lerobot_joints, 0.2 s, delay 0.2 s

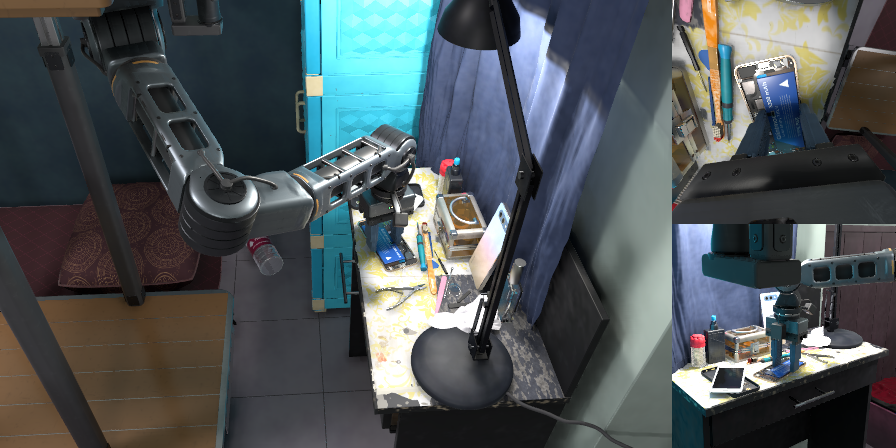R joints 69 78 -104 111 73 -82 -63, 764 -133 19, 0 0 -100, -95 -31 0, 43. Torso joints 242. Camera 603 -993 864, 5 73 -68, 100 -7 1
{"j1.pos": 69.3, "j2.pos": 77.6, "j3.pos": -103.5, "j4.pos": 111.2, "j5.pos": 73.1, "j6.pos": -81.9, "j7.pos": -63.2, "grip.pos": 45, "t1.pos": 241.5}

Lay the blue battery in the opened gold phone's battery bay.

{"j1.pos": 69.3, "j2.pos": 77.6, "j3.pos": -103.5, "j4.pos": 111.2, "j5.pos": 73.2, "j6.pos": -82.0, "j7.pos": -63.3, "grip.pos": 61, "t1.pos": 241.6}
